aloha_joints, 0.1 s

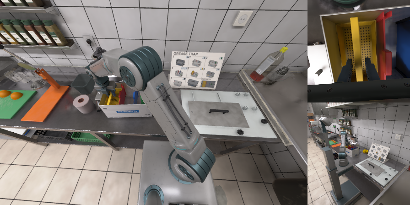R joints -48 39 7 83 -12 55 56, 442 468 156, 12 1 -99, 7 -100 0, 28. Torso joints 528. Base. Head 3 54. Camera -4 154 706, 58 3 -81, 5 -100 0
[-0.836, 0.679, 0.128, 1.442, -0.208, 0.958, 0.976, 0.26, 0.528, 0.000, 0.000, 0.000, 0.050, 0.948]

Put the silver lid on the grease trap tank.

[-0.831, 0.654, 0.132, 1.429, -0.202, 0.994, 0.963, 0.26, 0.528, 0.000, 0.000, 0.000, 0.051, 0.948]
